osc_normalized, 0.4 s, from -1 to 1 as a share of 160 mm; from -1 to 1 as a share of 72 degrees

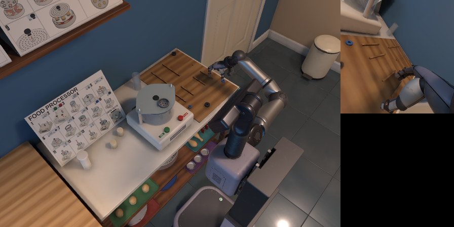R 449 -454 114, 0 1 -100, 98 21 0, 62, tips 13 2 105, 20 77 106, 5 77 105, -8 34 55. Base. Camera -143 554 1257, 41 -44 -80, -73 -69 0

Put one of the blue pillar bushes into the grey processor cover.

[-0.018, -0.363, -0.317, 0.001, 0.003, 0.032, -0.55, 0.000, 0.000, 0.000, 0.000, 0.000, 0.000, 0.000, 0.000, 0.000, 0.000, 0.000, 0.000, 0.000, 0.000, 0.000]
